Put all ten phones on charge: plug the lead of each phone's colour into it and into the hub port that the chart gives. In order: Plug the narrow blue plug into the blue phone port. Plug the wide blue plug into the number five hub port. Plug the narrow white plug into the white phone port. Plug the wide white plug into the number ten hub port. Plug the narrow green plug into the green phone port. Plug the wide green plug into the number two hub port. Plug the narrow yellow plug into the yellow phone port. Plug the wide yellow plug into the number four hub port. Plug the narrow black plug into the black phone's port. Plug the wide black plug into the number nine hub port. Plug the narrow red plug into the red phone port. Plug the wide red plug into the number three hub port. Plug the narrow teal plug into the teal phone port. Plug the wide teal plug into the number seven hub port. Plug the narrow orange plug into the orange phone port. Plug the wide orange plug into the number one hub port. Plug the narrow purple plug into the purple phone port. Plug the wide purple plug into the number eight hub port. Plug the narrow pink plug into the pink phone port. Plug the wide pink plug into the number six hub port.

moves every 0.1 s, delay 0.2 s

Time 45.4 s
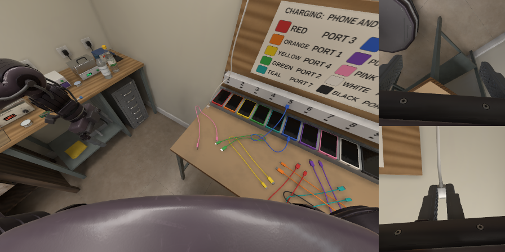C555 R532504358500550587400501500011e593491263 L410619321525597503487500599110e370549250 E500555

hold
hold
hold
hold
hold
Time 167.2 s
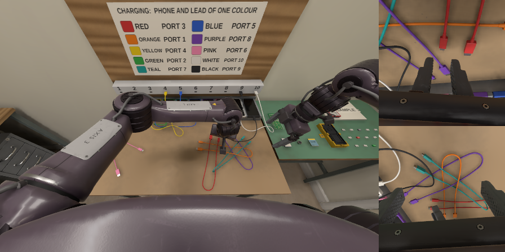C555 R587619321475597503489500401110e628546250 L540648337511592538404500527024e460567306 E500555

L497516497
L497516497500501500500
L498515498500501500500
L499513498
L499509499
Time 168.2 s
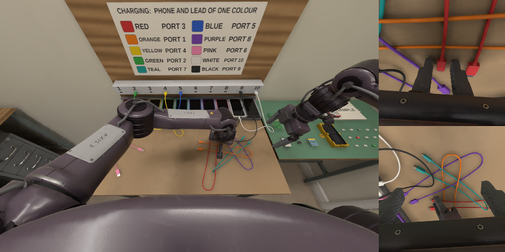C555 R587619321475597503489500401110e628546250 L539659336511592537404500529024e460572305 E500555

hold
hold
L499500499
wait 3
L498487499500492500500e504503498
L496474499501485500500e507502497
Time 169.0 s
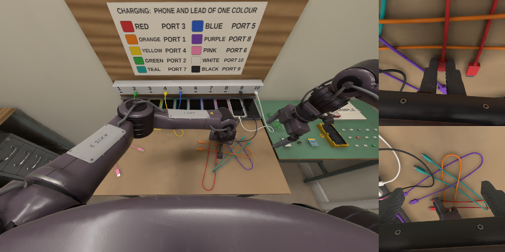C555 R587619321475597503489500401110e628546250 L540659336511592537404500529011e460572305 E500555

L495466497503488499500
L493462493505496499500e498484505
L491457489508505499500e488478509
L491452486510512498500e481469511
L492447485509516498500e480452511
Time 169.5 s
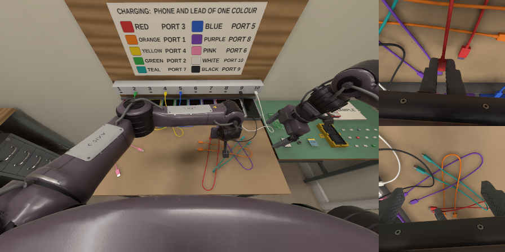C555 R587619321475597503489500401110e628546250 L538646334506590542401501514011e460570306 E500555

L494444485506516499500e484437506
L496443487500513501500e489429499
L498441490494509503500e493429491
L499438492491507504500e494435485
L498437494490506505500e495441480
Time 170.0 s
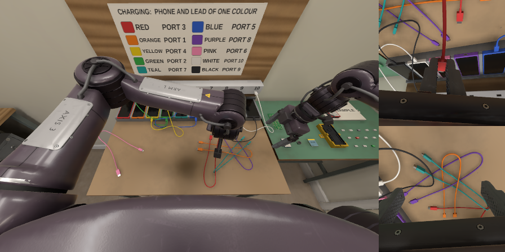C555 R587619321475597503489500401110e628546250 L535617327521584550408500539011e451542309 E500555

L497437495490506505500e497443474
L497436494490506505500e500447469
L496436493491505504500e501452467
L494436491495503502500e500459466
L493436490503501498500e491468470
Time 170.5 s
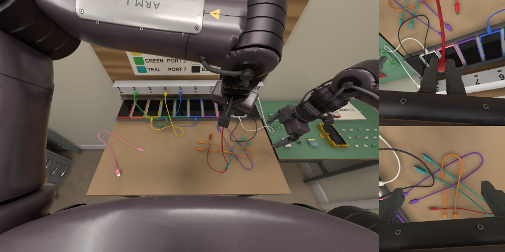C555 R587619321475597503489500401110e628546250 L533583324517593532413500549011e448508297 E500555

L494437491511500493500e482476475
L497441497522498487500e474482479
L499444501530497483500e471486480
L499443500530498483500e474488478
L498441497527498485500e480490480
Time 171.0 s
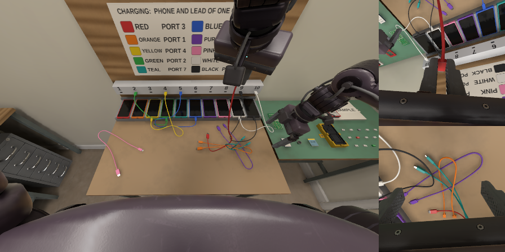C555 R587619322475597503489500401110e628546250 L531548321526586544413500550011e439491281 E500555

L497445496520498489500e487492483
L498453497512499493500e493493486
L499460498e498494489
L498466499e501495491
L498471499501500500500e503496492
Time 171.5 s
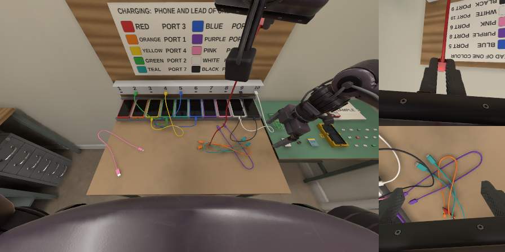C555 R587619322475597503489500401110e628546251 L531518321541551576412500547011e429485271 E500555

L498475499e504496494
L499485498
L499495498
hold
hold
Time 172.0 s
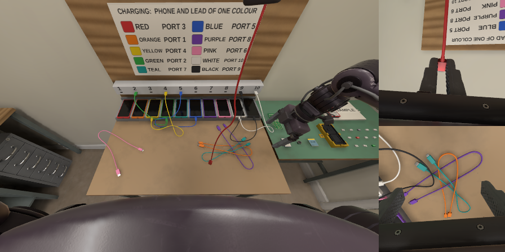C555 R587619322475597503489500401110e628546251 L531504321541550577412500547011e430483266 E500555

hold
hold
hold
hold
hold
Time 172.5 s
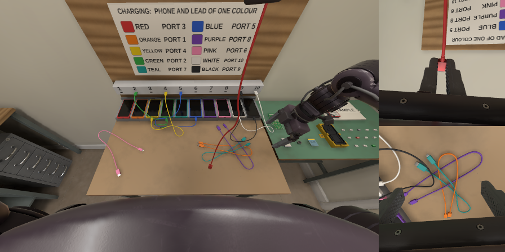C555 R587619322475597503489500401110e628546251 L531504321541550577412500547011e430483266 E500555

hold
hold
hold
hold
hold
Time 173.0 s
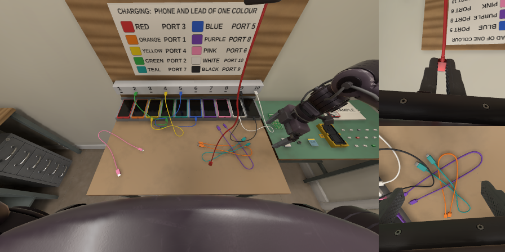C555 R587619322475597503489500401110e628546251 L531504321541550577412500547011e430483266 E500555

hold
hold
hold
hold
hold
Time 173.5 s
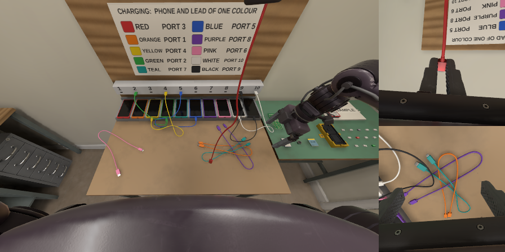C555 R587619322475597503489500401110e628546251 L531504321541550577412500547011e430483266 E500555

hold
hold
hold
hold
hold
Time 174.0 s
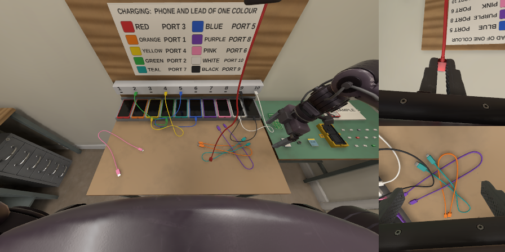C555 R587619322475597503489500401110e628546251 L531504321541550577412500547011e430483266 E500555

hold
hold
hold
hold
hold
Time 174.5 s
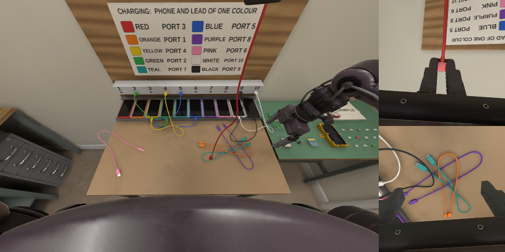C555 R587619322475597503489500401110e628546251 L531504321541550577412500547011e430483266 E500555

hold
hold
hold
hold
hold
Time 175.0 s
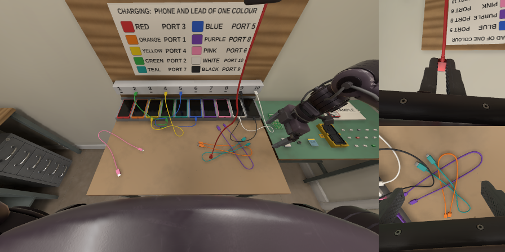C555 R587619322475597503489500401110e628546251 L531504321541550577412500547011e430483266 E500555

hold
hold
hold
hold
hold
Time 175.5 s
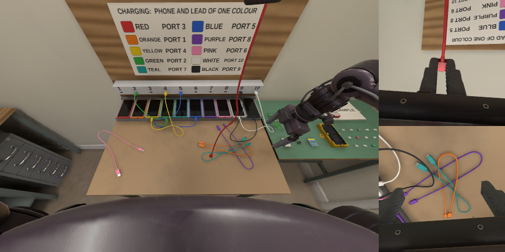C555 R587619322475597503489500401110e628546251 L531504321541550577412500547011e430483266 E500555

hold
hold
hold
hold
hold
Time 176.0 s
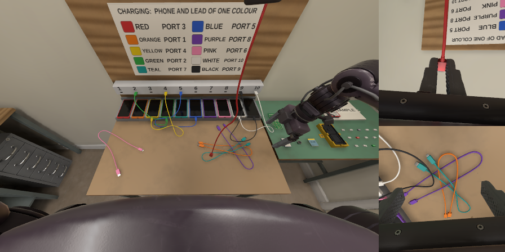C555 R587619322475597503489500401110e628546251 L531504321541550577412500547011e430483266 E500555

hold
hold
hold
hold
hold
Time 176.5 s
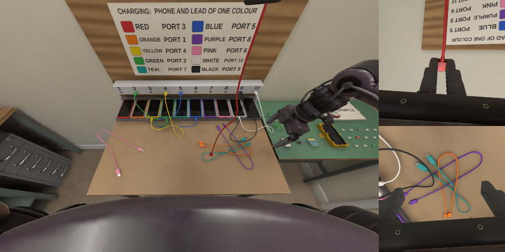C555 R587619322475597503489500401110e628546251 L531504321541550577412500547011e430483266 E500555

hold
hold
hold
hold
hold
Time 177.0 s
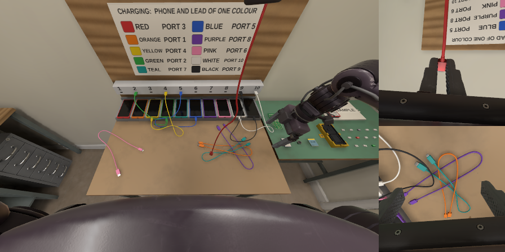C555 R587619322475597503489500401110e628546251 L531504321541550577412500547011e430483266 E500555

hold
L485505498500503500500
L472510498500506500500
L462513499500508499500
L457515499499508500500e449525505
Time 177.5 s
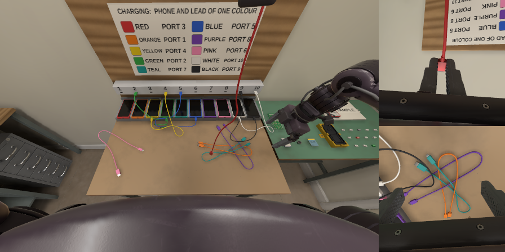C555 R587619322475597503489500401110e628546251 L528505321542550576413499549011e426484267 E500555

L457516497499509500500e449529500
L459516496500509500500e449534497
L459516496500509500500
L458516497500509501500
L458518497500509501500
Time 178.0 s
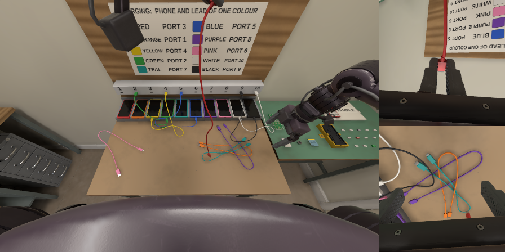C555 R587619322475597503489500401110e629546250 L507514320554549568422500562011e398500268 E500555

L459520497499509500500
L460522497499509500500
L461524497500508500500
L462526498500507500500
L463527500499506501500
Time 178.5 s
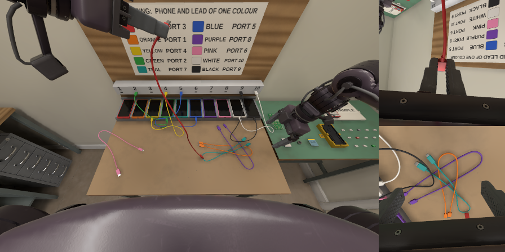C555 R587619322475597503489500401110e629546250 L484525319565550557434500575011e376525258 E500555

L463528505498502502500
L463530510497498504500
L462532516496493505500
L460533520495490506500
L458536523494487507500
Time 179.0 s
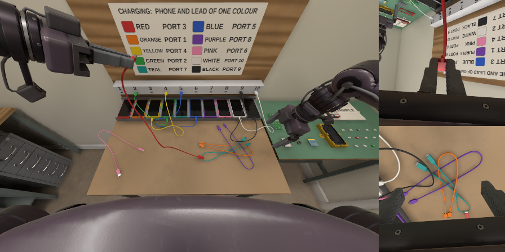C555 R587619322475597503489500401110e629546251 L464541321567553551439500579011e368544243 E500555

L456538524492484508500
L455540523491482508500
L456542521491481508500
L459546518491482507500
L463549515492484506500
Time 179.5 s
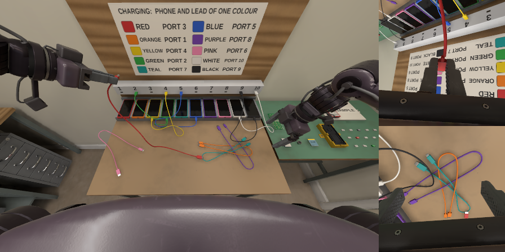C555 R587619322475597503489500401110e629546251 L440562334546568558421501561011e368547240 E500555

L467553512493485504500
L471555509493487503500
L473556507493488503500
L475557506493488503500
L476557505494488502500
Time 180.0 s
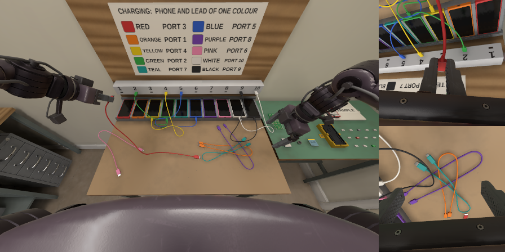C555 R587619322475597503489500401110e629546250 L420590342522580555407501536011e368549241 E500555

Re499499502 L476557505494488502500e502500513
L477557504493488501500e503499518
Re499498502 L478557504493488501500e504500523
L480557506494489501500e506503529
L482553511495490501500e508503533
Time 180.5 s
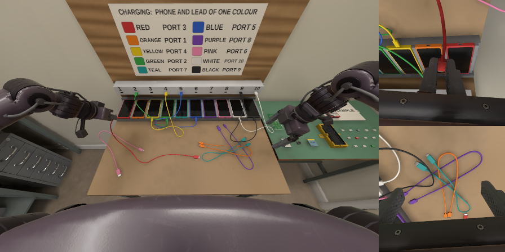C555 R587620322475597503489500401110e629547250 L406624345507588547401501514011e369550247 E500555

L488541520497493500500
L495530528498497500500
L500515529
L502503525501499500500
L501498513
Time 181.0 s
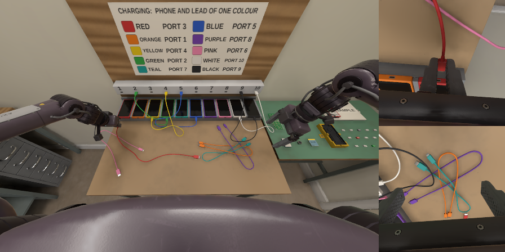C555 R587619322476597503489500401110e629546250 L398649354500592538400500500011e374552264 E500555

L500498503
hold
hold
hold
hold
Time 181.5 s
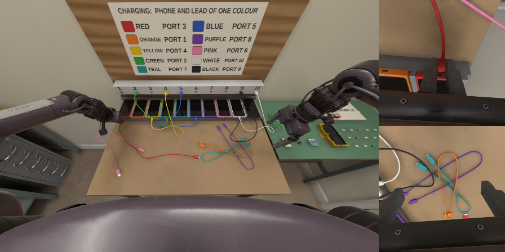C555 R587619321475597503489500401110e629547250 L398650361500592539400500499011e376552270 E500555

L501499500
hold
L501499499
hold
hold
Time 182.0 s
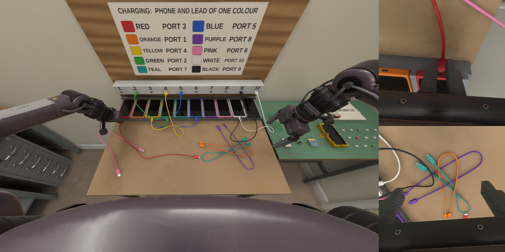C555 R587619321475597503489500401110e629547250 L398650361500592539400500499011e376552270 E500555

hold
L500500501495500500500
L500500503491501500500
L501499504
L501499504
L500499503
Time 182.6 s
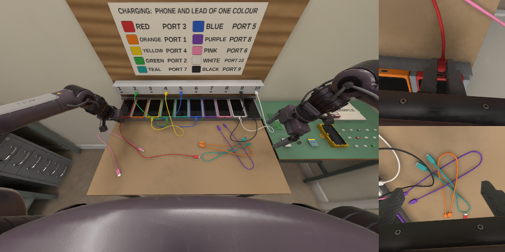C555 R587619321475597503489500401110e629547250 L399651362500595532400500500011e379552274 E500555

L499499503
L499499504
L500499506
L500500508
L500500510
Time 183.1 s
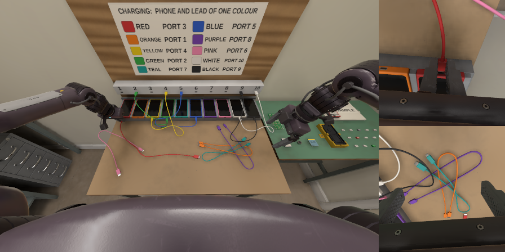C555 R587619322475597503489500401110e629547250 L399651364500595531400500500011e380552277 E500555

hold
hold
L499500506
L500500503
L500500500
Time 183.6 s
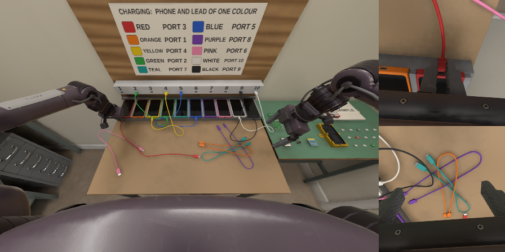C555 R587619322475597503489500401110e629546252 L398651365500596529400500500011e381552280 E500555

L500500497
L500499494501500500500
L500499492
L500499494
Le502497504
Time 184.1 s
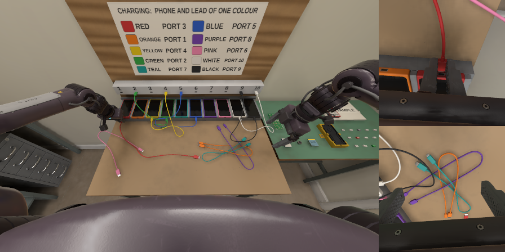C555 R587619321475597503489500401110e629546250 L399651362500595531400500499011e379552275 E500555

hold
hold
hold
L500499501504500500500
L499499503508499500500
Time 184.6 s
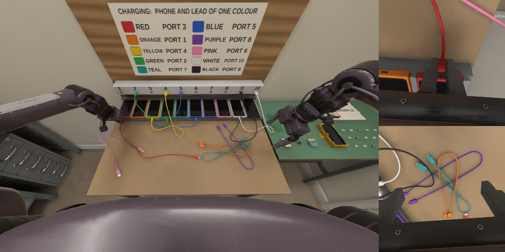C555 R587619321475597503489500401110e629547250 L399651361500595531400500499011e379552275 E500555

L498499503506499500500
L499499504
L500500505
L501500504
L501499506
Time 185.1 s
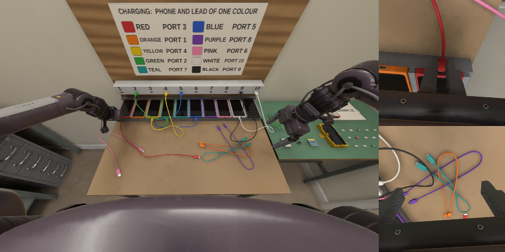C555 R587619322475597503489500401110e629547250 L398651363499592538400500498011e378552273 E500555

L500499508
L500499510
L500499512
hold
hold
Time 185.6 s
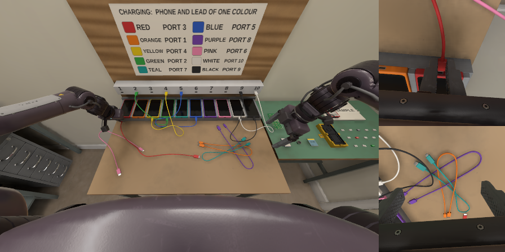C555 R587619322475597503489500401110e629547252 L398651365499593536400500499011e379553276 E500555

L500500509504500499500
L500500506
L500499503
L501499500
L501499497
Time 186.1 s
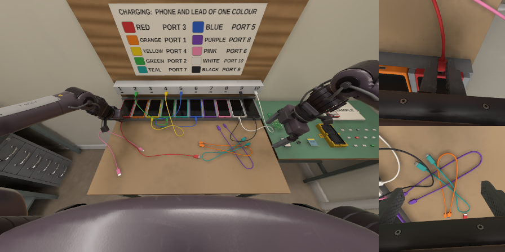C555 R587619322475597503489500401110e629546252 L398651364500593537400500498011e378553275 E500555

L501499495
L500499494
hold
hold
hold
